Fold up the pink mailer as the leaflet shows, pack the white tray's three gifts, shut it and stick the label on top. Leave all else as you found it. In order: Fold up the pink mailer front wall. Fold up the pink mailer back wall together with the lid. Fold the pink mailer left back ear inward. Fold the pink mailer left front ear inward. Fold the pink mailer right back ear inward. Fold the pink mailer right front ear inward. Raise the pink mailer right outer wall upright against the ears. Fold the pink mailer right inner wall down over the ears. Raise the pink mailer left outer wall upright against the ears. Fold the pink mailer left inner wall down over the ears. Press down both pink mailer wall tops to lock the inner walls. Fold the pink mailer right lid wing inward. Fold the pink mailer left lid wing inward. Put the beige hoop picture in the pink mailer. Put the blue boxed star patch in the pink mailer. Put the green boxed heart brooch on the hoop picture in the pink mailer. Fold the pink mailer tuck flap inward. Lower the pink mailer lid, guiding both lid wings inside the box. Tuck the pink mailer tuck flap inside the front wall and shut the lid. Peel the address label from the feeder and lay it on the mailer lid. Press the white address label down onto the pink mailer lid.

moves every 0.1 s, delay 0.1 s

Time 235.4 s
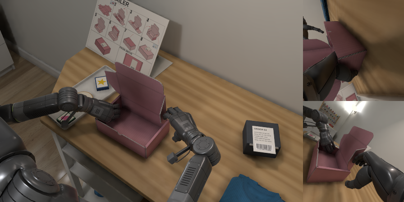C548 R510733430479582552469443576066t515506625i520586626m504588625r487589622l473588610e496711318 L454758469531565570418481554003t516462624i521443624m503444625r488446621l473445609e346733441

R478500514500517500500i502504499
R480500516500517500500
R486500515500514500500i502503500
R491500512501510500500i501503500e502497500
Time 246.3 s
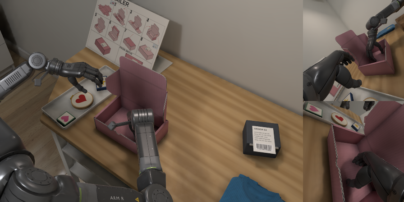C548 R478759446500600500475500597060t515512624i520586625m504588625r487589622l473589609e496710346 L436731479557582493419557511068t515494624i521412625m504412626r488412622l473411609e329727446

hold
hold
hold
L502499499
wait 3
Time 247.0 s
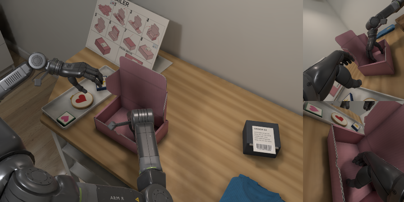C548 R478759446500600500475500597060t515512624i520586625m504588625r487589622l473589609e496710346 L436731479557582493419557511068t515494624i521412625m504412626r488412622l473411609e329727446

R501500494 L499502502500499504500t500505500i500495500m500495500r500494500l499494498
R500486492 L495504504500497509500t500511500i500489500m500489500r500489500l499490496
R499468489e512487490 L491505506500494513500t500515499i500488500m500485500r500486500l499487494
R498454486t500498500i500501500 L488505506500493515500t500513499i500491500m500487500l500490495
R499451480 L487506507500493517500i500493499r500493500l500493496
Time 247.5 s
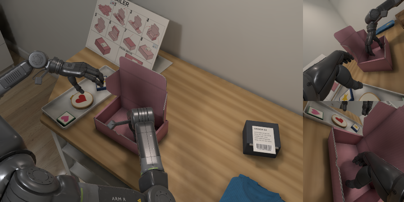C548 R478751442500600500475500597066t515507625i521588625m504588625r487589622l473589609e500706342 L433733481546589495411546506093t515507624i521399626m504399626r488399622l472401605e326723450

R501455476501501500500 L487506507501493517500r500496500
R510464468502503500500 L487507508501493517500
R519475461504506501500 L487507507500493517500
R526484457504508501500 L488507507500492517500
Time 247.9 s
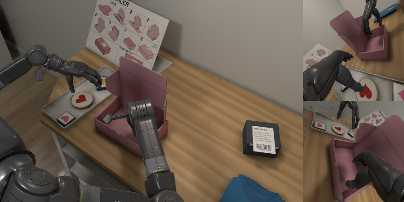C548 R480735432500600502478498598067t515506625i521588625m504588625r487589622l473589609e505700330 L427737484524597499403524497096t515512623i521394624m504394626r488393622l473399604e326719456

R528488456505508501500 L488506507501492517500
R528490456505508501500 L490506506501494514500
R529490456505508501500 L492504505500496510500
R528489457505509501500 L496502503500498505500
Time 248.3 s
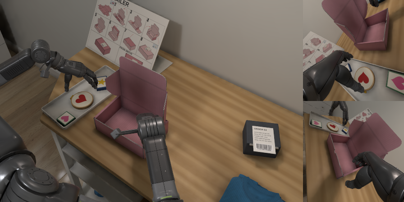C548 R493730413500599511491489599067t515506625i521588625m504588625r487589622l473589609e505693307 L421740487502600500401502487096t515512623i521394624m504394626r488393622l473399604e328716460

R527489458505508501500 L498500501
R522491465504507501500
R516494475503505500500
R509497487
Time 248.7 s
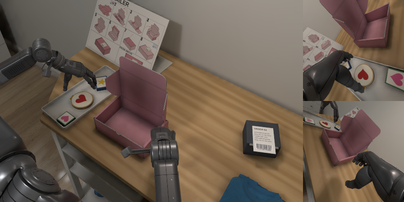C548 R502726400500599517501483599067t515506625i521588625m504588625r487589622l473589609e502681289 L421740488500600501401500487096t515512623i521394624m504394626r488393622l473399604e328716460

hold
hold
hold
hold
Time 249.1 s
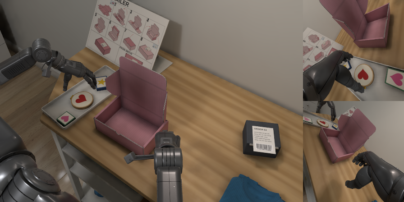C548 R504726398500598517502483598067t515506625i521588625m504588625r487589622l473589609e502679288 L421740488500600500401500487096t515512623i521394624m504394626r488393622l473399604e328716460

hold
R499499499
L498499500
R499499499
hold
